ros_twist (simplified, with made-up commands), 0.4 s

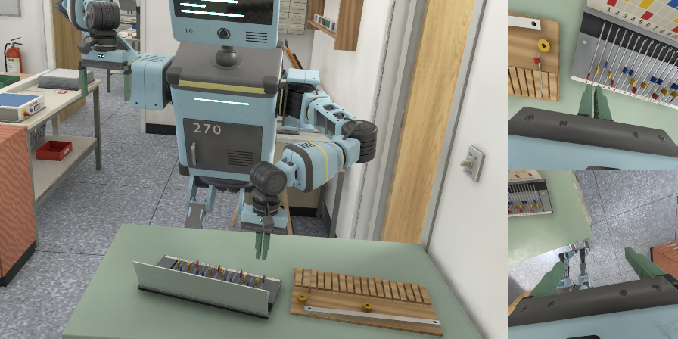R 365 -293 1171, 0 0 -100, 0 -100 0, 110. L 556 185 842, 0 1 -100, -8 -100 -1, 5. Base. Camera 1640 227 1477, -93 -7 -35, -10 99 8

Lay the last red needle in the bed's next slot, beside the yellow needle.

right_twist: {linear: {x: 0.000, y: 0.000, z: 0.000}, angular: {x: 0.00, y: 0.00, z: 0.00}}
right_gripper: {position: 0.110}
left_twist: {linear: {x: 0.021, y: 0.252, z: -0.023}, angular: {x: 0.02, y: -0.02, z: 0.10}}
left_gripper: {position: 0.009}
cmd_vel: {linear: {x: 0.000, y: 0.000}, angular: {z: 0.000}}
